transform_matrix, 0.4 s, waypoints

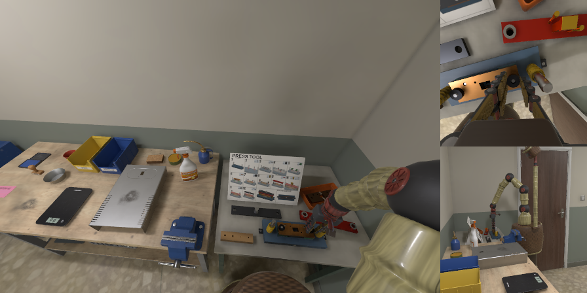R 369 -241 939, 0 0 -100, -26 -96 0, 27. Base. Camera 57 192 1753, 73 3 -68, 5 -100 0
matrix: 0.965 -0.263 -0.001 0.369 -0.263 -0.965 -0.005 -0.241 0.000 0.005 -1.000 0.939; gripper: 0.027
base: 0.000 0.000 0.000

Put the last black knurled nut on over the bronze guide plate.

matrix: 0.393 -0.919 -0.002 0.370 -0.919 -0.393 -0.008 -0.241 0.006 0.005 -1.000 0.938; gripper: 0.016
